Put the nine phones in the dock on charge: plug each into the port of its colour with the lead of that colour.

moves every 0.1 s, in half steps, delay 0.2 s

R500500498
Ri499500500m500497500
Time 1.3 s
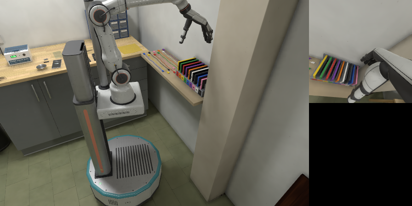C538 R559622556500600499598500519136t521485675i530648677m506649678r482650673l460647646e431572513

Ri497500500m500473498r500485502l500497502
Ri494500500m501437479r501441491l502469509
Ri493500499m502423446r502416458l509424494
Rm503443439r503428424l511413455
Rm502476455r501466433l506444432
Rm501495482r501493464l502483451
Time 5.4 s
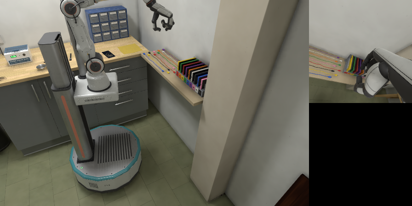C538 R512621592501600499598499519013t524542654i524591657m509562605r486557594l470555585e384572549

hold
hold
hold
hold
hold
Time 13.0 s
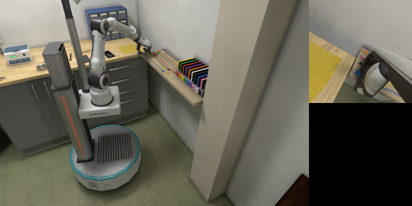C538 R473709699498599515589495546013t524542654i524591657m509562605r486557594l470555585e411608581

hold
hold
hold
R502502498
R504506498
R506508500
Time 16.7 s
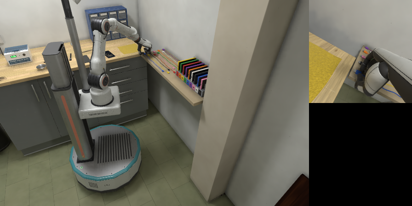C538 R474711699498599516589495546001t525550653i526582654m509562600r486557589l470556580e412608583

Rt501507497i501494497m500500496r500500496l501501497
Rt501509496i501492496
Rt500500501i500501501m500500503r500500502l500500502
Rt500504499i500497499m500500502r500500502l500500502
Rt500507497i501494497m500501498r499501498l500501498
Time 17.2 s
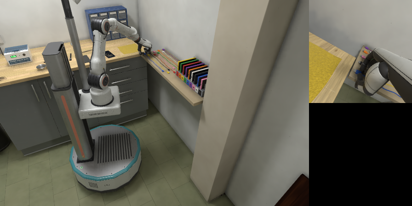C538 R474711699498599516589495546000t525551654i526583655m509561600r486557590l470556581e412608583

Rt500508496i501492496m500500495r500500496l501501496
Rt501509496m500500495r500500496
R500494498m500500496r500501496l501501497
R498490498m500500496r500501496l501501497
R498482498m500500496r500501496l500501497
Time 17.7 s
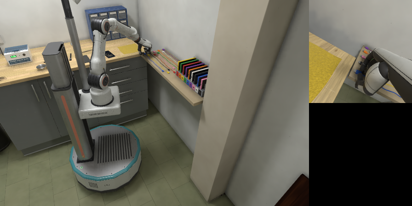C538 R474711699498599516589495546000t524551654i526583656m509562598r486557588l470557579e412608583

R500478498m500500496r500501496l500501497
R500482498m500500496r499501496l500501497
R500492496
Rm500502498r499502498l500501498
R500498498
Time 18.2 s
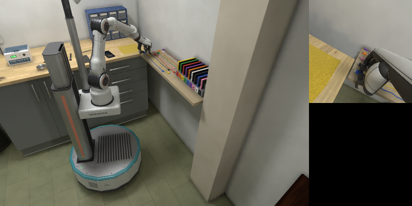C538 R474707699498599516589495546000t524551654i526583656m509562592r486559582l469559574e411608581

hold
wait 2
R500494498
R500490498
R500482496
R500474494
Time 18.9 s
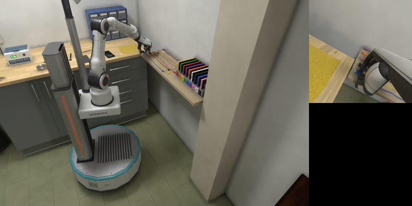C538 R474707699498599515589495546001t524551654i526583656m509564590r485560580l469560573e411608581

R503460488500504500500
R505450484500506500500
R504434478500508500500
R506422471500510500500
R509406467498514500500
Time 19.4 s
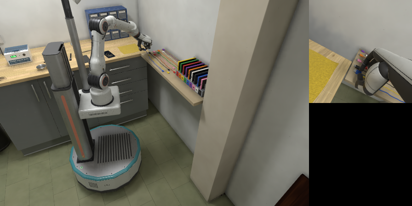C538 R475698697498599516590495543001t524551654i526583656m509564590r485560580l469560573e410606578

R511392463498516500500
R513380457498518500500
R514370449498520500500
R516364445498522500500
R517362440498524500500
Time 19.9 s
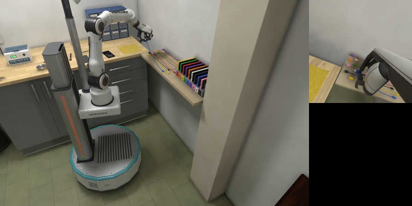C538 R478672688501599516595494531001t524551654i526583656m509564590r485560580l469560573e406604569

R521370432498524500500
R522380426498526500500
R523396418498530500500
R527410412496532500500
R530424403496534500500
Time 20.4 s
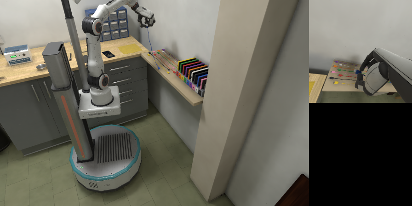C538 R483638671504599516599494508001t524551654i526583656m509564590r485560580l469560573e404603564

R532438395498536500500
R535452385498538500500
R538466376496542500500
R540482372496542500500
R543496366496544500500
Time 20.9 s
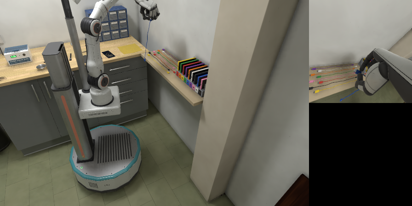C538 R492619645509599515597495476001t524551654i526583656m509564590r485560580l469560573e403603560

R545510366496542500500
R546524370496540500500
R546540376496538500500
R549550384496536500500
R549564390496534498500
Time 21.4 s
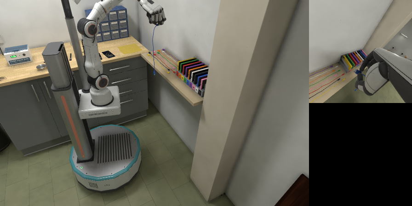C538 R504619611513599511581496442001t525551654i526583656m509564590r485560580l469560573e400603554

R550574396496530498500
R550588402496526498500
R551598408496524498500
R551612414496520498500
R552618422496518498500
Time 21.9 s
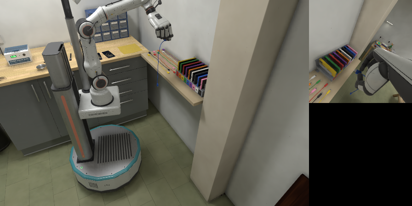C538 R518637583515599507562496422001t525551654i526583656m509564590r485560580l469560573e397603553

R550622430498516498500
R547616438498514498500
R542608446498512496500
R538602455498512496500
R533592463498510498500
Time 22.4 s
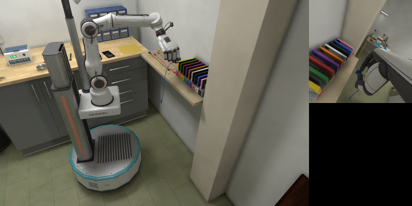C538 R532667563515599504550496413001t525551654i526583656m509564590r485560580l469560573e403603555

R530578471498508498500
R522564478
R517554487498504498500
R511542493
R508530497
